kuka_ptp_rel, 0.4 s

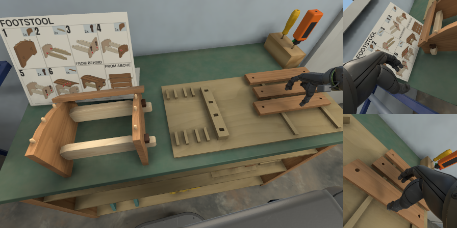R joints 116 103 -121 102 80 -49 5, 433 -541 824, -1 1 -100, 100 -5 -1, 64, tips 13 1 105, 20 77 105, 5 77 106, -8 34 55, -18 32 50. L joints 102 71 -96 73 118 -69 -46, 559 416 950, 0 0 -100, -71 71 0, 42, tips 12 -12 104, 20 -67 105, 6 -67 105, -8 -34 55, -18 -33 50. Torso joints 607. Base. Head -13 53. Camera 136 -28 1268, 57 -13 -81, -22 -97 -1

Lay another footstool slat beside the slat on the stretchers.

R: PTP_REL {A1 2.62, A2 0.53, A3 -2.45, A4 -0.27, A5 -0.72, A6 -0.07, A7 -0.37}
R: GRIP(64.1)
L: PTP_REL {A1 -0.25, A2 0.08, A3 -0.07, A4 0.14, A5 0.03, A6 0.32, A7 -0.11}
L: GRIP(42.6)
SET_torso({t1 2.4})
